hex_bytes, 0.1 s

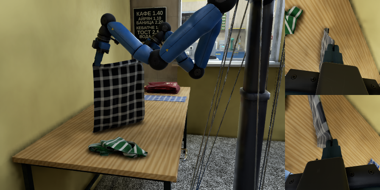R -4 135 1425, -61 79 3, -51 -42 75, 3. L -242 131 1222, -34 93 15, -48 -30 82, 2. Base. Camera 1359, 0 25 97, 100 2 0

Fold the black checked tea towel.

8A388B7B97A1855807FFF89287C7698118027A0FFF800800800
